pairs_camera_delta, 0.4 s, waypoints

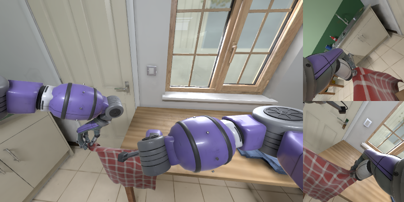R -1 205 440, 1 77 64, 6 -64 77, 0, tips 12 43 124, 21 49 125, 2 49 126, -12 47 122. L -276 194 458, -12 97 23, 99 13 -2, 0, tips 17 -45 122, 21 -58 125, 4 -59 125, -12 -53 122. Base. Head 6 28. Camera 1395, 0 -88 -48

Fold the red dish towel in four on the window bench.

R: position x=+3 y=-11 z=+31 rotation rx=+0.1 ry=+0.0 rz=+0.0 thumb thumb_x=+6 thumb_y=+29 thumb_z=-14 index index_x=-3 index_y=-18 index_z=-8 middle middle_x=+3 middle_y=-11 middle_z=-6 ring ring_x=+0 ring_y=+1 ring_z=+0 | L: position x=+3 y=-11 z=+31 rotation rx=+0.2 ry=+0.2 rz=+0.0 thumb thumb_x=+1 thumb_y=-20 thumb_z=-10 index index_x=-1 index_y=+17 index_z=-7 middle middle_x=+1 middle_y=+8 middle_z=-4 ring ring_x=+0 ring_y=+0 ring_z=+0 | base forward=+0 left=+0 turn_left=+0.0 | head pan=-0.2 tilt=+0.1
